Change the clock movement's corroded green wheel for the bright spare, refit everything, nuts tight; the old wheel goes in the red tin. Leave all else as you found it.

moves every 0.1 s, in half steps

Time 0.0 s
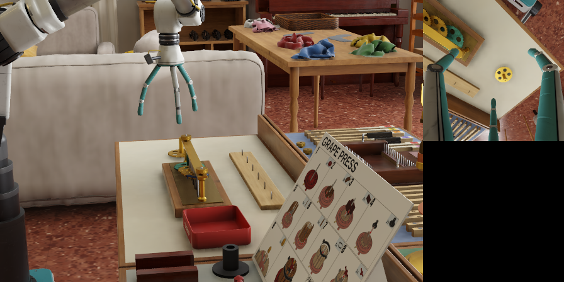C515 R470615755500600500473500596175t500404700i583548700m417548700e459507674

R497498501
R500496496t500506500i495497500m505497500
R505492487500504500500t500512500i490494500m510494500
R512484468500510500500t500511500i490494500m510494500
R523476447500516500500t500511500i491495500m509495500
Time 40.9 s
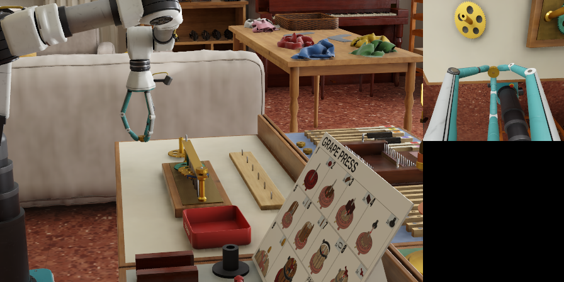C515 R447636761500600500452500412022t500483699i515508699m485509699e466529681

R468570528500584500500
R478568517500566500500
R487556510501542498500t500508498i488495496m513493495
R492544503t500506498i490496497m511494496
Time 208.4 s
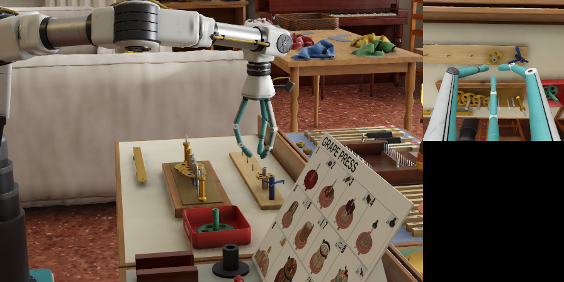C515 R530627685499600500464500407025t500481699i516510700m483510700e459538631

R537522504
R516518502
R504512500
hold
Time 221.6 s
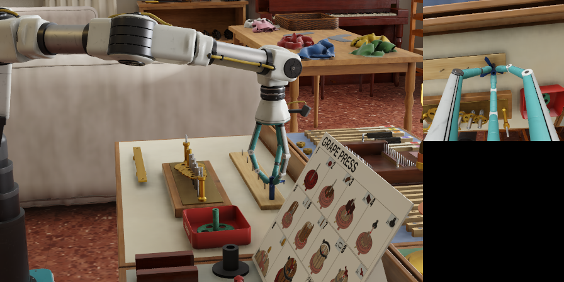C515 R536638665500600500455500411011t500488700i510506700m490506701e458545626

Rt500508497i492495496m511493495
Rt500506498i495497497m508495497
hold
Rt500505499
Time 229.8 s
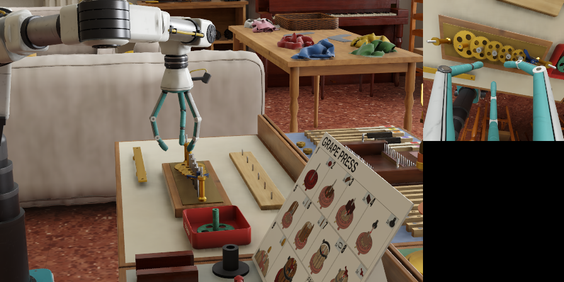C515 R476622693500600499482499402058t500465699i531518699m469518699e446533612

R426510630502514501500e561480599
R426512630502516501500
R426510630502516501500
R427512628500516500500
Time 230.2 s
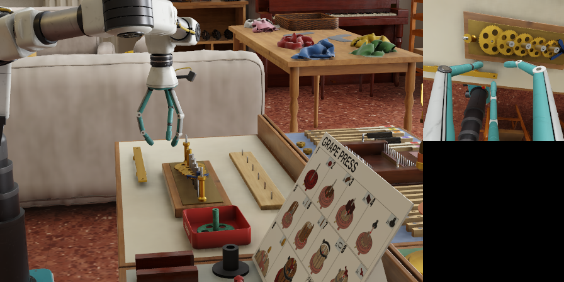C515 R466624713500600499474499403058t500465699i531518699m469518699e457530628

R429512629500514500500
R429512627500512500500e541494627
R431512623502510501500
R437514608502508501500
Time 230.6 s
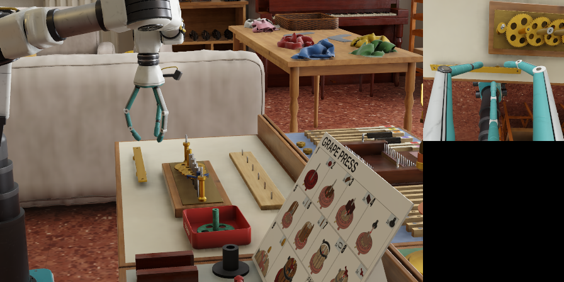C515 R455626733500600499467499406058t500465699i531518699m469518699e464528650

R449516587502506501500
R464520559
R479524533503504499500
R490520515
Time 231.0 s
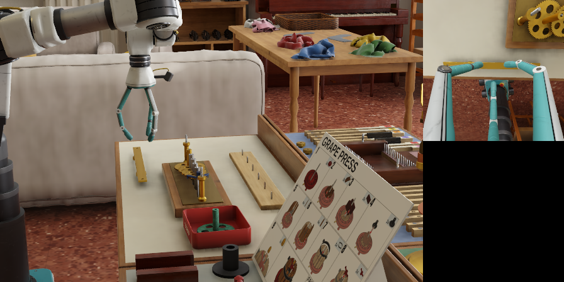C515 R449630745500600499465499406058t500465699i531518699m469518699e466530662

R495514507
R497506503500500500500
hold
hold
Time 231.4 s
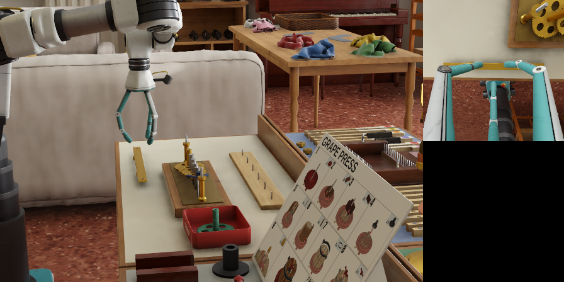C515 R449632745500600500464500407058t500465699i531518699m469518699e467531663

hold
R498508499
R500522500
R501542498
R501560498500502500500
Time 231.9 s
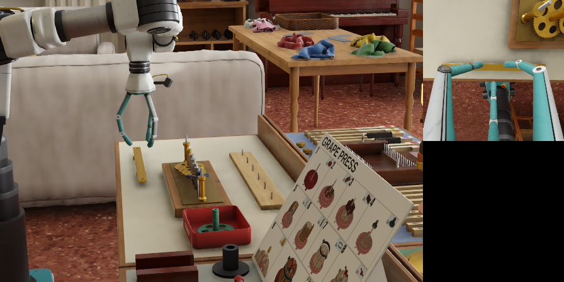C515 R449635745500600500464500407058t500465699i531518699m469518699e467533663

R500566500e506534507
R500564500
R499552502
R498542499
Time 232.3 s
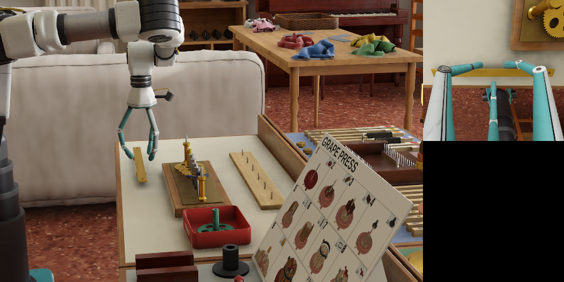C515 R449645745500600500463500407058t500465699i531518699m469518699e468538665

R497528501
R497518501
hold
hold
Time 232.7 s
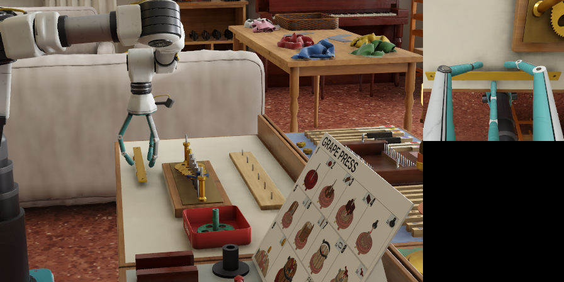C515 R449649745500600500463500407058t500465699i531518699m469518699e468540666

hold
hold
R497500501
R497502501t500503500i498499500m502499500
Rt500505500i496498500m504497500
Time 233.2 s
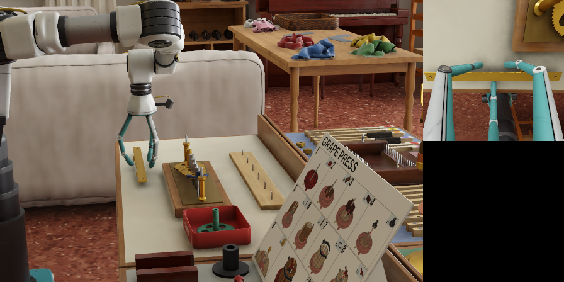C515 R449649745500600500463500407055t500467699i530517699m470517699e468540666

Rt500505500i496498500
Rt500505500i496497500m504497500
Rt500505500i496497500m504498500
Rt500505500i496497500m501500500
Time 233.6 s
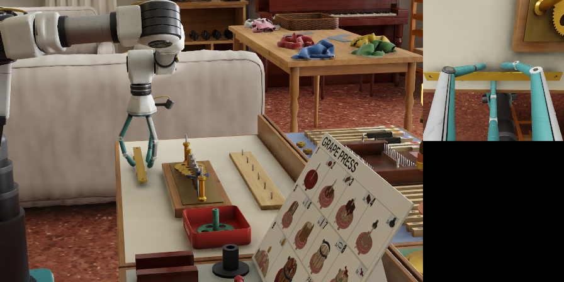C515 R449649745500600500463500407043t500474699i524514699m474515700e468541666

Rt500505500i496498500
Rt500505500i496498500m499501500
Rt500505500i496498500
Rt500505500i496498500
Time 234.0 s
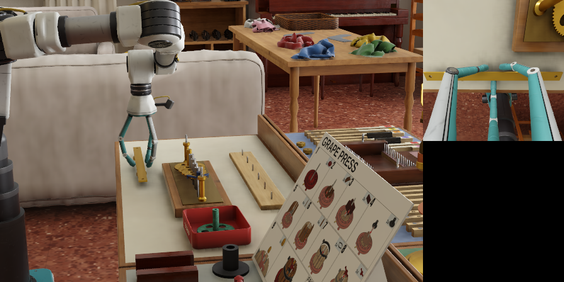C515 R449649745500600500463500407036t500481699i519511699m473516700e468541666

Rt500505500i496498500
Rt500505500i496498500
Rt500505500i496498500
Rt500505500i496498500
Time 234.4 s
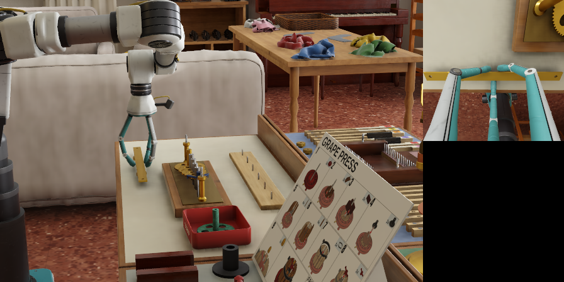C515 R449649745500600500463500407027t500487699i514508699m473516700e468541666

Rt500505500i496498500
Rt500505500i496498500
Rt500499500i496498500
Rt500499500i496497500
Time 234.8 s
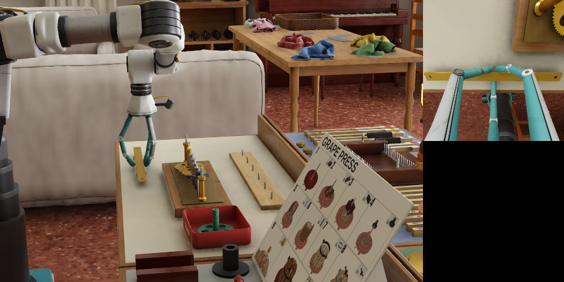C515 R449649745500600500463500407022t500490700i509506699m473516700e468541666

Ri496497500
Ri496498500
Ri496498500
Ri499500500
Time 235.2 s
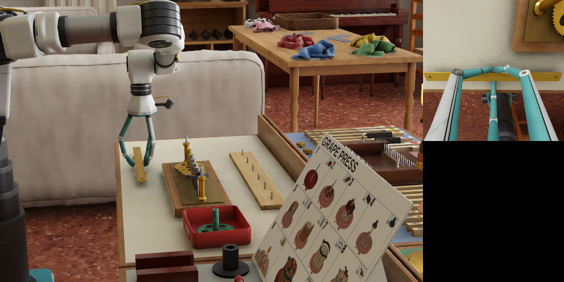C515 R449649745500600500463500407020t500490700i506503700m472516700e468541666

Rt500507498i492496497m509495498
Rt500514495i484491492m518490495
Rt500517493i478488489m524486492
Ri479489489
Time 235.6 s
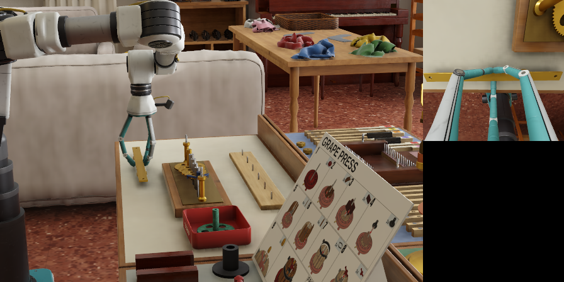C515 R449649745500600500463500407013t500494698i504501699m475514699e468541666

Rt500515494m523487493
Ri479489489
hold
hold
R499488502
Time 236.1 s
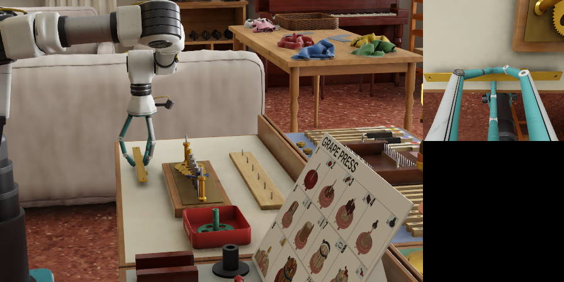C515 R449649745500600500463500407013t500495698i504501699m475514699e468541666

R499480502
R499470502
R497466501
R497468501
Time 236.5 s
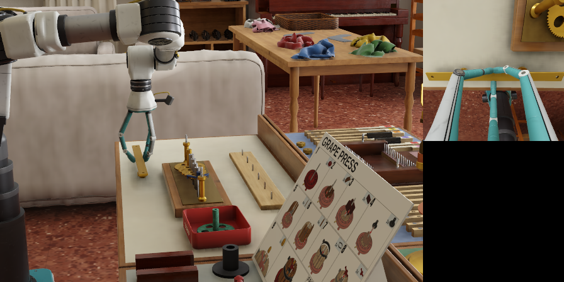C515 R449646745500600500463500407013t500495698i504501699m475515699e468539665

R497476501
hold
hold
hold
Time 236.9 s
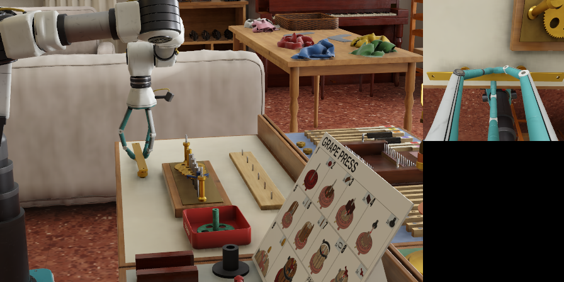C515 R449644745500600500463500407013t500495698i504501699m475515699e468538665

hold
R497486501
R497472501
R497444501
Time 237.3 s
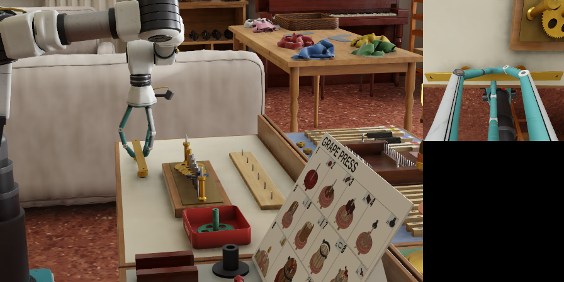C515 R449642745500600500463500407013t500495698i504501699m475515699e468537665

R498420499e492456482
R500392500e488440476
R501374498
R510374485
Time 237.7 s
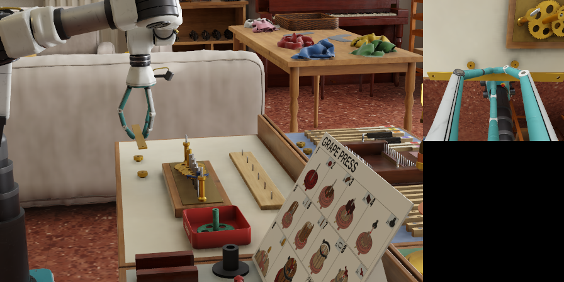C515 R450626745500600500463500407013t500495698i504501699m475515699e466529662

R524388464
R546422436502500501500
R566452414
R579478396504502501500e470516373
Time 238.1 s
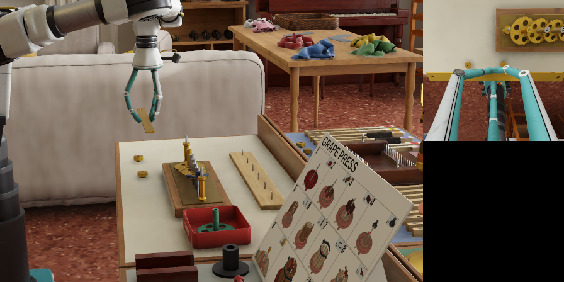C515 R457614735500600501463501407013t500495698i504501699m475515699e463524649

R586490388e465520375
R588496384502502501500e459520379
R587496386502500501500m523486492
R587496386503500499500
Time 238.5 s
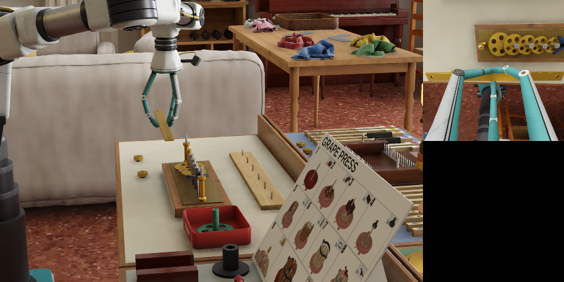C515 R471614717499600503463503407013t500495698i504501699m475514699e457527630

R587498386503502499500
R587498386503502499500
R583500391502502501500
R570512409502500501500
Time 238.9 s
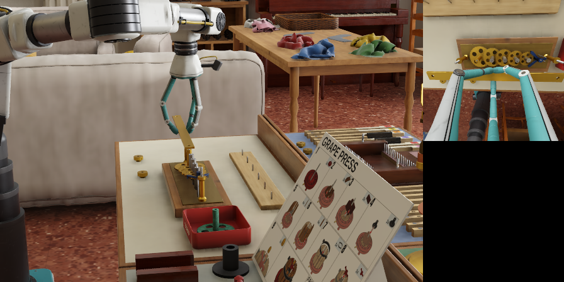C515 R485614699499600505462504408013t500495698i504501699m475514699e450531616

R550526431e477524461
R529534458500500500500e487518478
R514530480e492512486
R505520493
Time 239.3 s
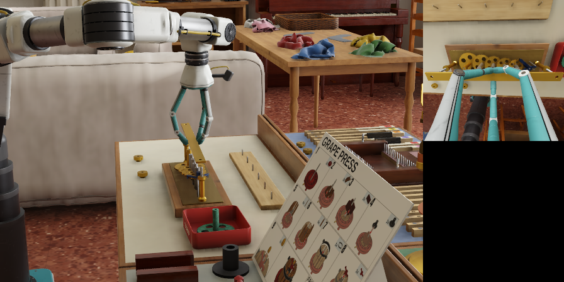C515 R490620692499600506462505408013t500495698i504501699m475514699e447535612

R500512500
hold
hold
hold
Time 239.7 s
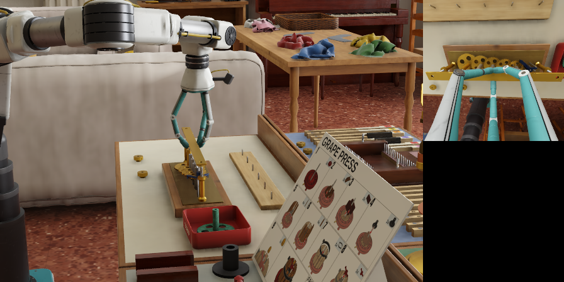C515 R490622692499600505462505408013t500495698i504501699m475514699e447535612

R497496501
hold
hold
R497500501
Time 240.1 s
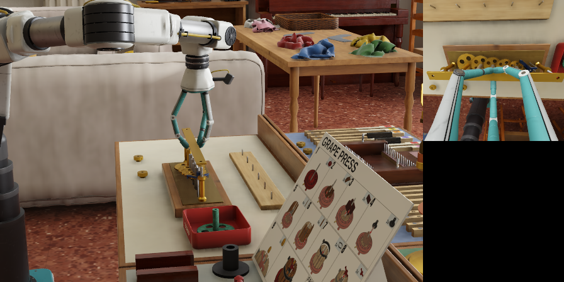C515 R490622692499600505462505408013t500495698i504501699m475514699e447535612

R497504501498500499500
R497506501
R497506503498498499500
R497504503
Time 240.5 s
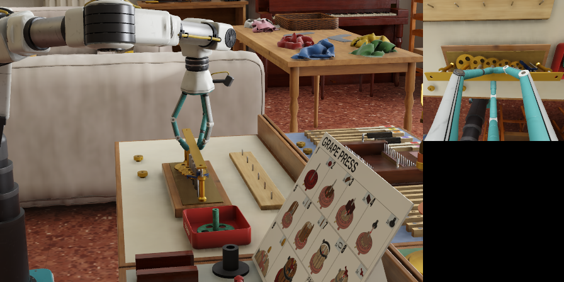C515 R490623692499600505462504408013t500495698i504501699m475514699e447535612

R497502501500496500500
R497500501500498500500
R497498501500502500500
R497498501
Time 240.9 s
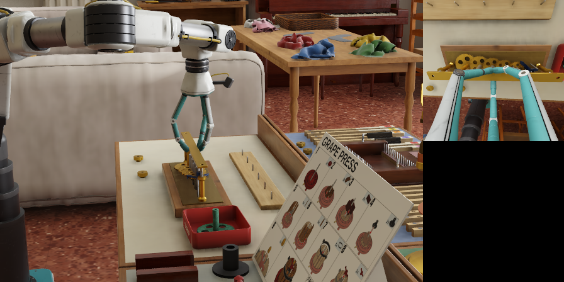C515 R490624692499600505462504407013t500495698i504501699m475514699e447536612

R497498501500504500500
R497498501
R497498501500500500500
R497498501500496500500
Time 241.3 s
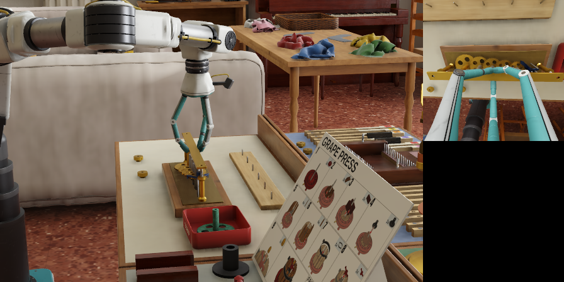C515 R490625692499600505462504408013t500495698i504501699m475514699e447536612

R497498501
R497498501
R497498503500502500500
R497500503
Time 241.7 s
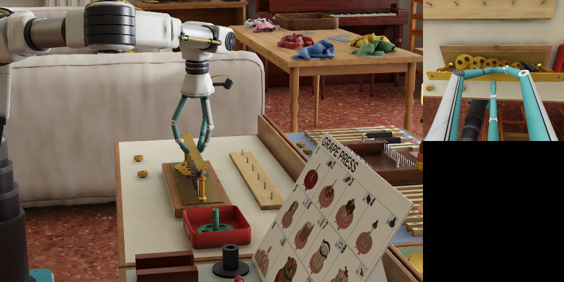C515 R490625692499600505462504407013t500495698i504501699m475514699e448536612

R497500503500504500500
hold
R497498501500500500500
hold
hold
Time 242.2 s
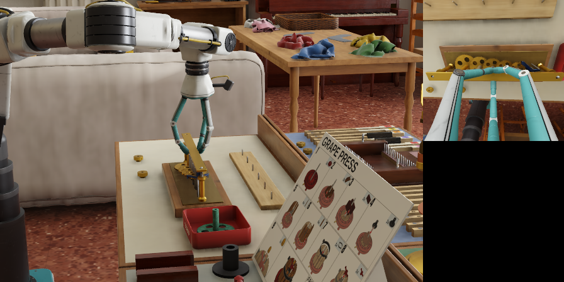C515 R490626692499600505462504408013t500495698i504501699m475514699e448537612

hold
R498502499
R497508501
R497516501498500499500
R497518501
